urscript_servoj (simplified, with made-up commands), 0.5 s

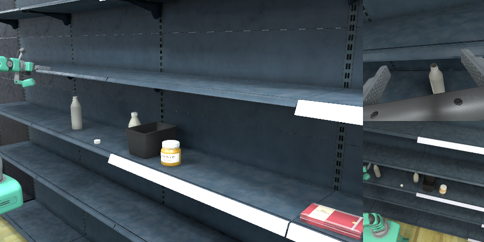R joints -26 -5 -26 28 -135 -3 4, 510 247 396, 98 11 -16, 11 -99 2, 110. Torso joints 428. Camera -603 -1616 541, 77 60 -22, 61 -79 0
servoj([-0.4509, -0.0875, -0.4517, 0.4973, -2.3646, -0.0528, 0.0691])
rq_move(0)
set_torso([0.428])

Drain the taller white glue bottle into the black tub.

servoj([-0.4588, -0.0866, -0.4519, 0.4989, -2.3828, -0.0506, 0.0886])
set_torso([0.375])
